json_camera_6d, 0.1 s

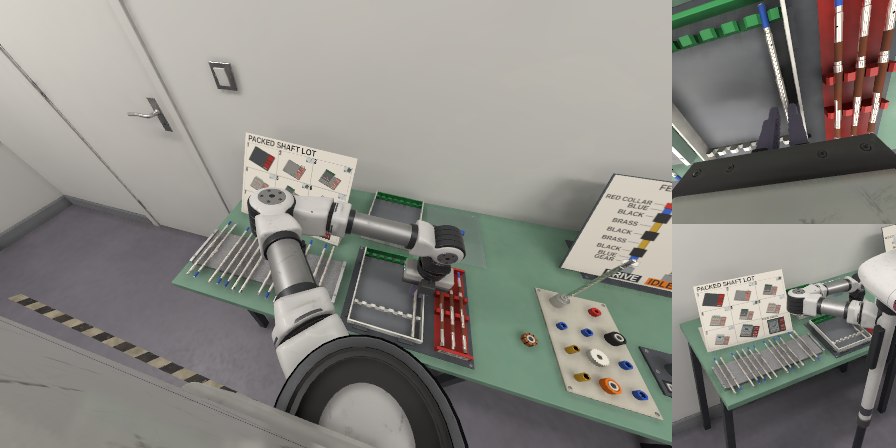R 226 191 631, 0 66 75, 96 21 -18, 12. Base. Head 16 49. Camera 1445, 0 -66 -75
{"arm": {"position": [0.226, 0.191, 0.631], "rotation": [0.282, -0.719, 0.636, 0.959, 0.214, -0.184], "gripper": 0.012}, "base": [0.000, 0.000, 0.000], "head": [0.281, 0.849]}

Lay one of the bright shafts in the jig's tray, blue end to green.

{"arm": {"position": [0.194, 0.166, 0.613], "rotation": [0.282, -0.719, 0.635, 0.959, 0.214, -0.184], "gripper": 0.017}, "base": [0.000, 0.000, 0.000], "head": [0.280, 0.848]}
